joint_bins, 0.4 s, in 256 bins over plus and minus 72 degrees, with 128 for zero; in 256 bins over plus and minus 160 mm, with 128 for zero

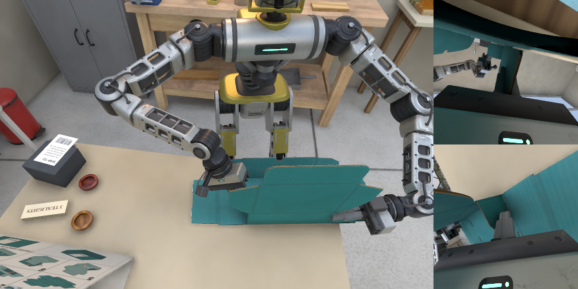R joints 73 55 -88 115 -109 51 -96, 455 -125 43, 33 44 -84, -27 -80 -53, 0. L joints 59 40 -78 61 -20 68 -105, 517 116 55, -1 -99 -17, 100 -1 -1, 3. Torso joints 334. Base. Camera 785 -211 681, -65 4 -76, 6 100 -1

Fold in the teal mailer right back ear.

139 89 119 122 94 175 167 0 128 128 128 128 128 128 128 0 128 128 128 128
